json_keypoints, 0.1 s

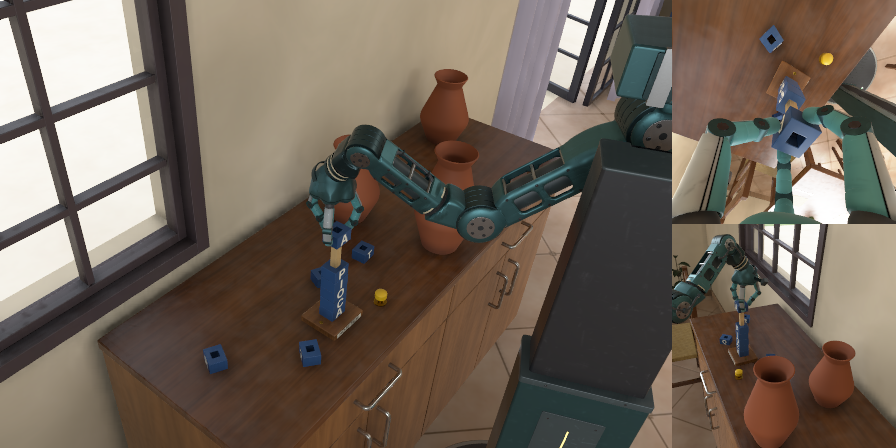R 24 541 259, 0 -1 -100, -39 -92 1, 38, tips 0 -14 146, 29 17 152, -29 17 152. Base. Camera -996 283 1094, 77 19 -61, 27 -96 5
{"arm": {"points": [24.0, 542.0, 378.9, 34.8, 567.5, 258.7, 12.3, 514.5, 259.2], "thumb": [0.0, -13.9, 145.9], "index": [29.3, 16.9, 152.1], "middle": [-29.1, 16.8, 152.3]}, "base": [0.0, 0.0, 0.000]}

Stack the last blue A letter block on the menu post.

{"arm": {"points": [24.6, 541.9, 362.6, 32.4, 560.5, 242.4, 15.9, 521.6, 242.8], "thumb": [0.0, -13.3, 146.4], "index": [6.1, 3.4, 142.4], "middle": [-5.1, 3.4, 141.7]}, "base": [-0.2, 0.0, 0.000]}
